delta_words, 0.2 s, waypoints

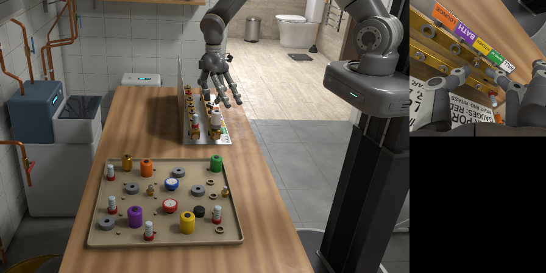R 62 558 1370, 4 100 -6, 64 -7 -76, 31, tips 0 -28 176, 30 117 163, 0 27 178, -30 120 161. Base. Camera 677, 3 47 88, 100 -6 0

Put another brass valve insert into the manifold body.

R right 2 up 36 near 27 ccw 1 open 2t500500500i500506495m500501500r500504496 B500500500
